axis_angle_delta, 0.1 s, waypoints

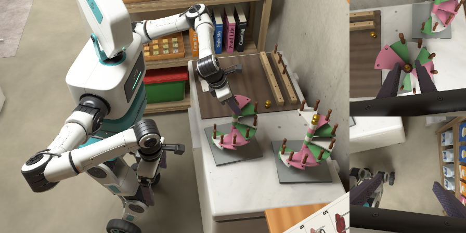R 338 -380 254, 0 0 -100, 0 -100 0, 128. L 536 16 229, 40 17 -90, 39 -92 0, 36. Base. Camera 603 -910 1248, -21 62 -76, 96 26 -6

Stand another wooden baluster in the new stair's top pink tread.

left position: -0.4 -0.2 1.2; rotation: -0.86 -0.19 -0.48 0.3
base: 0.0 0.0 0.0
